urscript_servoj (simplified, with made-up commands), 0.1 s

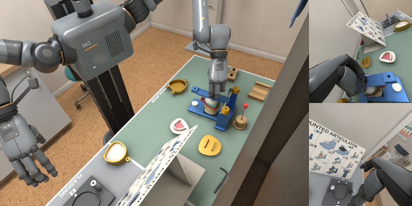R joints 45 131 -40 114 -67 53 -158, 469 -380 309, -1 0 -100, 98 -17 -1, 96, tips 17 -13 122, 29 106 123, 6 107 125, -18 107 121. L joints 109 94 -120 126 102 -27 -5, 532 231 141, 3 -3 -100, -69 72 -4, 23, tips 17 -26 123, 25 -66 124, 6 -66 124, -13 -41 66. Torso joints 663. Base. Camera 888 -260 766, -57 34 -75, 63 77 -14
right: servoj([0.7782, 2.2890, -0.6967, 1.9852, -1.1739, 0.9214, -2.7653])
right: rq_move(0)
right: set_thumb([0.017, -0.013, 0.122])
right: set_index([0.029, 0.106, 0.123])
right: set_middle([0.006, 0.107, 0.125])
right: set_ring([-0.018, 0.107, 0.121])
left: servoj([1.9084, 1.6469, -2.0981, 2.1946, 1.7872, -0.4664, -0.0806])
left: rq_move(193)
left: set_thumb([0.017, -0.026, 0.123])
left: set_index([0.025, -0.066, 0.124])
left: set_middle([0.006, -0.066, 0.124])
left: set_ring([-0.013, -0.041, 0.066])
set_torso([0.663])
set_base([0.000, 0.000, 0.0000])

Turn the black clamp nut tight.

right: servoj([0.7737, 2.2824, -0.6916, 1.9809, -1.1782, 0.9241, -2.7631])
left: servoj([1.8888, 1.6318, -2.0801, 2.1723, 1.8458, -0.4678, -0.1567])
left: rq_move(236)
left: set_thumb([0.021, -0.058, 0.110])
left: set_index([0.024, -0.051, 0.119])
left: set_middle([0.006, -0.051, 0.117])
left: set_ring([-0.013, -0.041, 0.063])
